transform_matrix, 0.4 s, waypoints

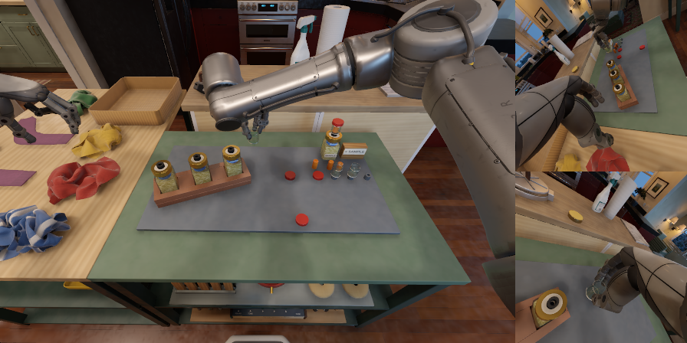R 672 17 219, 3 -3 -100, 80 -60 4, 24, tips 15 30 134, 25 70 135, 7 71 135, -11 46 60. L 545 481 305, 0 0 -100, -54 84 0, 67, tips 12 -9 134, 25 -93 136, 7 -93 135, -11 -43 71. Base. Head 0 46. Camera 136 3 599, 69 0 -72, 0 -100 0
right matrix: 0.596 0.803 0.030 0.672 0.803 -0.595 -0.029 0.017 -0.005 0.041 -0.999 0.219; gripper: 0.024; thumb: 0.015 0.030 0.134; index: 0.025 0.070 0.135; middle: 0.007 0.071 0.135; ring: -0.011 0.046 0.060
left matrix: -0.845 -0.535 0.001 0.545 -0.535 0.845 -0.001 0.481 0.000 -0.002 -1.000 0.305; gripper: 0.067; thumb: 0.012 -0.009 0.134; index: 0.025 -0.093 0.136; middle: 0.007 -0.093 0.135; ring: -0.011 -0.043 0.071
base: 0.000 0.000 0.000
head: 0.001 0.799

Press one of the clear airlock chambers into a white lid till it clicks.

right matrix: 0.570 0.821 0.040 0.671 0.822 -0.569 -0.024 0.085 0.003 0.047 -0.999 0.222; gripper: 0.010; thumb: 0.015 0.050 0.128; index: 0.023 0.059 0.132; middle: 0.006 0.061 0.132; ring: -0.011 0.045 0.061
left matrix: -0.845 -0.535 0.002 0.545 -0.535 0.845 -0.002 0.481 0.000 -0.003 -1.000 0.305; gripper: 0.068; index: 0.025 -0.094 0.135; middle: 0.006 -0.093 0.135; ring: -0.011 -0.044 0.071
